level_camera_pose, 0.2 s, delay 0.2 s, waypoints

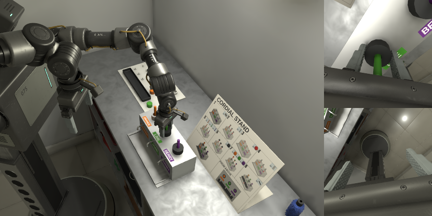R -248 661 608, 0 100 0, -21 0 -98, 110. L 20 1027 848, 0 100 1, -60 1 -80, 49. Base. Camera 1171, 0 72 69, 100 0 0
R438665402500600500479500402110 L505757462500600501440501420049 B500500500

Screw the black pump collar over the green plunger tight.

L505757462500600500425501434035
